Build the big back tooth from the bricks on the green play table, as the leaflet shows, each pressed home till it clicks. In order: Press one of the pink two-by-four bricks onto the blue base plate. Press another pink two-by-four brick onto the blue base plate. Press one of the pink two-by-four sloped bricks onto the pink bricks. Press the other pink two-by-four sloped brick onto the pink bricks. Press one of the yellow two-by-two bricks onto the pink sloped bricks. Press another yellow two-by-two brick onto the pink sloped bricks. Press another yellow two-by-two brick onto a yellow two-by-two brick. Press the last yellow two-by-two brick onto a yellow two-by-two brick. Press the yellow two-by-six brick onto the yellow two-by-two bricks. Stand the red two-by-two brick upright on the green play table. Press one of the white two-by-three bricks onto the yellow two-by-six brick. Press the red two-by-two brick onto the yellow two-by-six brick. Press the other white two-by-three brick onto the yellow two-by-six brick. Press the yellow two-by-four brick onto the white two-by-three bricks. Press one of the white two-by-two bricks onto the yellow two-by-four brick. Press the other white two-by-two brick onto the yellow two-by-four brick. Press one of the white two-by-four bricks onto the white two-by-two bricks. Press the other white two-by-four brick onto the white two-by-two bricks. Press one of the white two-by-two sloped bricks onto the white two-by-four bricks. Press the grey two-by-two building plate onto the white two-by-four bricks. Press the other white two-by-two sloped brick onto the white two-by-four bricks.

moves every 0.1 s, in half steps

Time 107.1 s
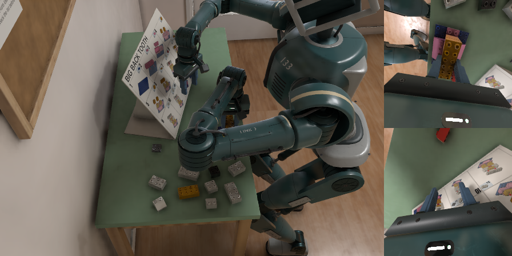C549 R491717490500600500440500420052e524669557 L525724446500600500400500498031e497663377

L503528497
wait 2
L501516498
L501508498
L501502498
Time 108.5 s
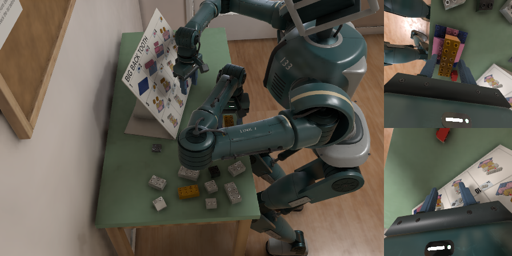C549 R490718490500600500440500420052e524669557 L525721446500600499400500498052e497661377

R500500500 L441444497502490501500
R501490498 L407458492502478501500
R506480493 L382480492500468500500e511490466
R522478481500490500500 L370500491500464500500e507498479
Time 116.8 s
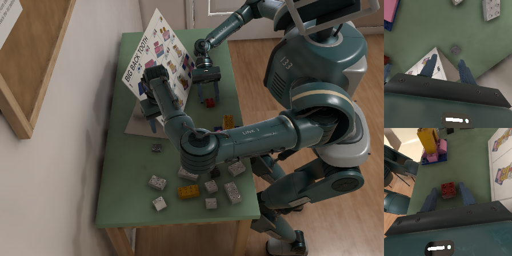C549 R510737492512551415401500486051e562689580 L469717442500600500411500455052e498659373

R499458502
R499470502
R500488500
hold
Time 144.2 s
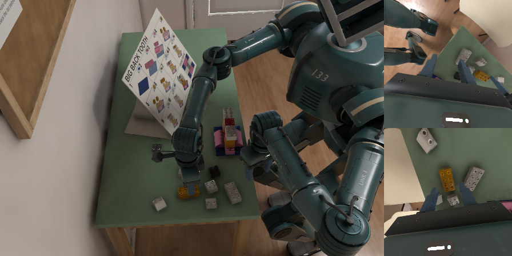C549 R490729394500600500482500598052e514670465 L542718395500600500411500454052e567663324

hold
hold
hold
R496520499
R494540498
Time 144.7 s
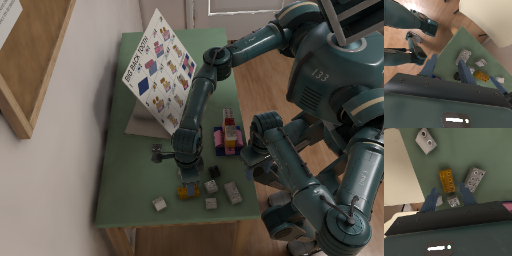C549 R489732394500600500482500598052e514670465 L542718395500600500411500454052e567663324

R496548499
R496542499498500501468
R498528499
R500516500
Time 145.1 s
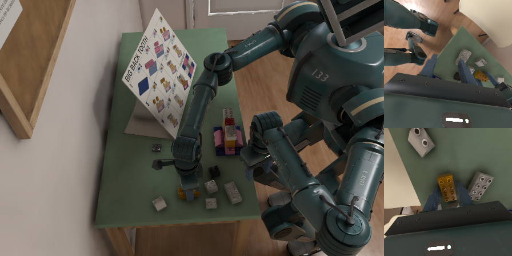C549 R489739394500600499482501598038e515675464 L542718395500600500411500454052e567663324

hold
hold
R500500500
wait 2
R500486500
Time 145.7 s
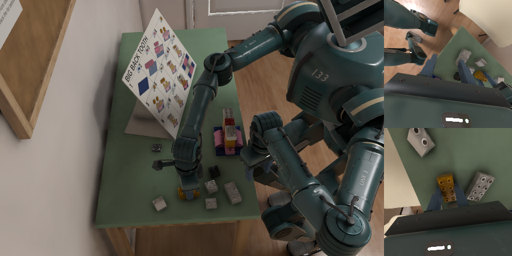C549 R489739394500600499482501598031e515675464 L542718395500600500411500454052e567663324

R501468502
R507440512500496500500
R514420524500490500500
R528410542502474499500
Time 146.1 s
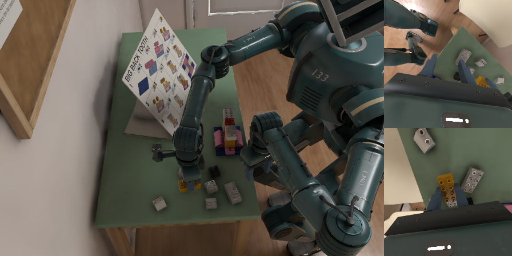C549 R490728397499600499479501598031e512669469 L542718395500600500411500454052e567663324

R541416558502456499500
R546430568501442498500
R548444570501436498500
R548456570501434498500
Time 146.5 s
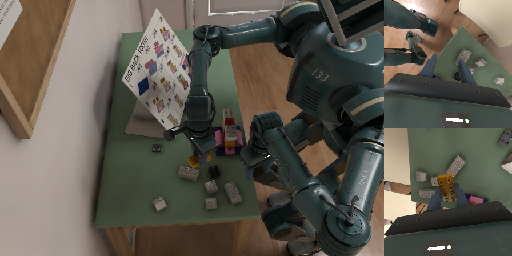C549 R499713410499600499445500583031e506661484 L542718395500600500411500454052e567663324

R551462573502432499500 L500498500
R549466573502432499500 L498486501
R549470573501432498500 L489476501
R551476573501432498500 L462472504499502502500
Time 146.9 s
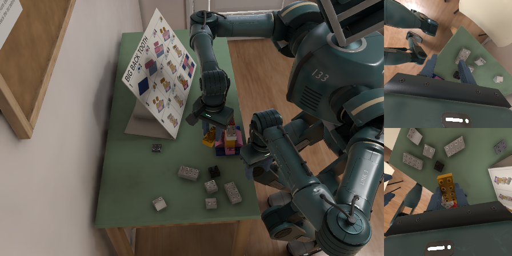C549 R509706425499600499412500548031e504658499 L541715395500600500411500454052e567662325

R551480575501432498500 L430476507500506500500
R551488575502436499500 L400496511500510500500
R548498570502448499500 L387520512500510500500e446502540
R542518561501464498500 L390542511500510500500
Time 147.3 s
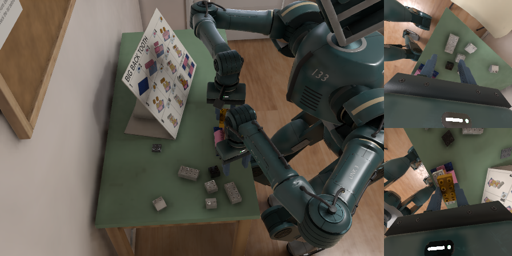C549 R520703440499600500400499506031e504658513 L522714397501600500409501459052e558661331

R530534545501482498500 L409552509499508502500
R519536523 L438560507
R506526508 L464558503
R502518501 L484546500
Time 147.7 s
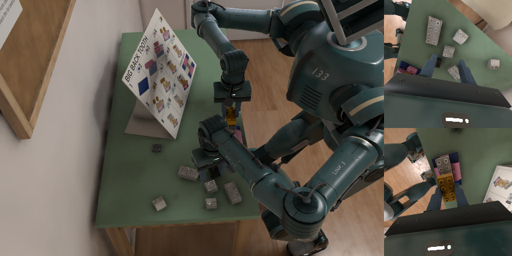C549 R524709446500600500400500498031e505662518 L508725398500600500407500463052e551666337

R500510500 L496530501
R500504500
L500504500
hold
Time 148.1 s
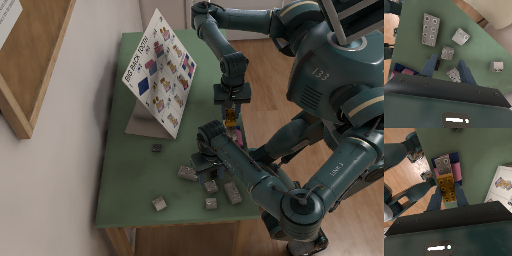C549 R524711446500600500400500498031e505663518 L507729398500600500407500463052e551668337

hold
hold
R500506500498500501500
R500512500498498501500
R500514500
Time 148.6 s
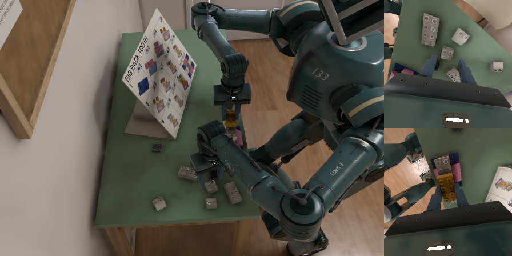C549 R524712446499600499400499497031e505663519 L507729398500600500407500463052e551668337

R500512500
R500512500
R500512500
R500516500
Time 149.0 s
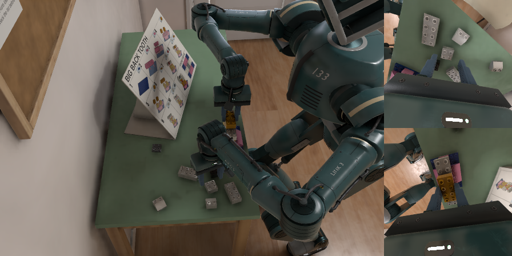C549 R524713446499600499400499497031e505664519 L507729398500600500407500463052e551668337

R499522502
R501526502501500498500
R501524502
R501526502
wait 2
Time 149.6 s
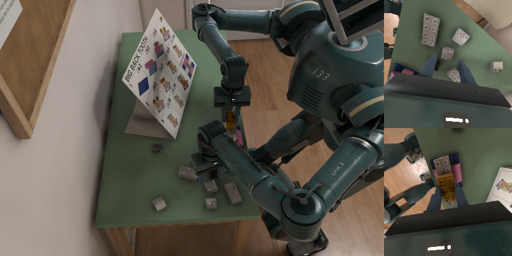C549 R524714446499600499400499497031e505665519 L507729398500600500407500462052e551668337

R501518502 L499522502
R500512500 L501544502501502498500
R500508500 L501552502
R500504500500500500521 L500544500500502500468
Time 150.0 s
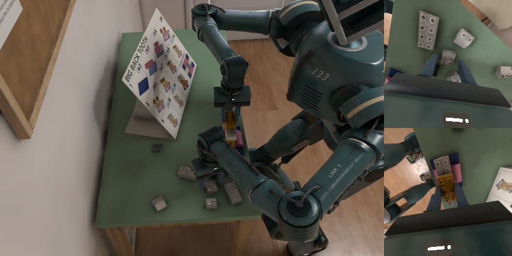C549 R524714446499600499400499497031e505665519 L508737399500600500407501463051e551672338

L500530500
L500516500
R500498500
hold
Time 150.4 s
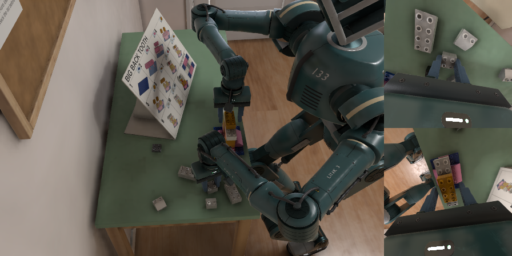C549 R524714446499600499400499497052e505665519 L508740399500600500407500464031e551674338

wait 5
L500504500
hold
hold
R497488503 L499490502
R491476510 L501474502
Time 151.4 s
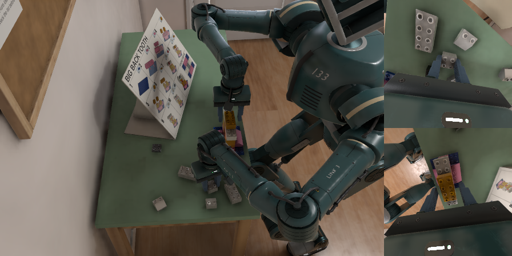C549 R523713447499600499400499497052e505664519 L508739399500600500407500464031e551674338

R476462529 L504444509e496466499
R459458553 L511420521500502500500
R449460584500506500500 L522406543498512499500
R448468604500514500500 L533406564500522500500
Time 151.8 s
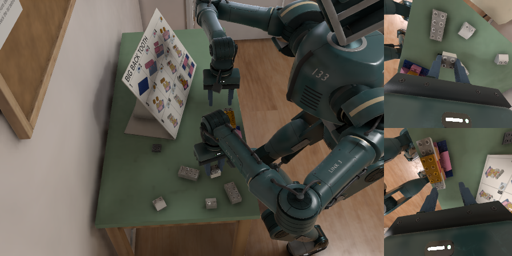C549 R515704460499600499400499500052e509661531 L511722405500600500405500469031e549666339

R453476618501522498500 L542412583500528500500
R459482619501530498500 L549426591500530500500
R462488620502538501500e576496598 L549444591500532500500
R464488621502542501500 L546460586501528498500
